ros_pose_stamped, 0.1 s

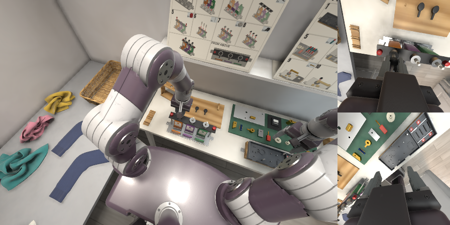R 376 -394 216, 0 1 -100, -53 -85 -1, 74. L 374 101 188, 3 0 -100, 0 -100 0, 23. Base. Camera 6 23 818, 47 19 -86, 36 -93 0
right_pose: {position: {x: 0.3764, y: -0.3940, z: 0.2155}, orientation: {x: -0.961, y: 0.278, z: 0.000, w: 0.004}}
right_gripper: {position: 0.0737}
left_pose: {position: {x: 0.3739, y: 0.1010, z: 0.1880}, orientation: {x: -1.000, y: -0.001, z: -0.013, w: 0.002}}
left_gripper: {position: 0.0228}
base: {forward: 0.0000, left: 0.0000, turn_left: 0.000}

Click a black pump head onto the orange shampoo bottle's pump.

right_pose: {position: {x: 0.3757, y: -0.3941, z: 0.2155}, orientation: {x: -0.961, y: 0.278, z: -0.001, w: 0.004}}
left_pose: {position: {x: 0.3738, y: 0.1008, z: 0.1893}, orientation: {x: -1.000, y: -0.001, z: -0.012, w: 0.003}}
left_gripper: {position: 0.0358}
base: {forward: 0.0000, left: 0.0002, turn_left: 0.000}
